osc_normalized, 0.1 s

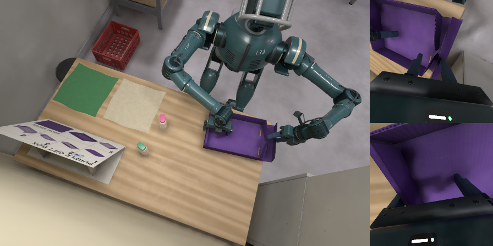R 468 -6 833, 0 2 -100, -10 99 2, 108. L 439 261 915, 6 -42 -91, -11 90 -42, 44. Base. Camera 867 -98 1883, -34 -6 -94, -32 94 5

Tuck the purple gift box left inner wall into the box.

[0.000, 0.000, 0.000, 0.000, 0.000, 0.000, -0.97, 0.000, 0.031, -0.003, -0.004, 0.006, 0.001, 0.25, 0.000, 0.000, 0.000]
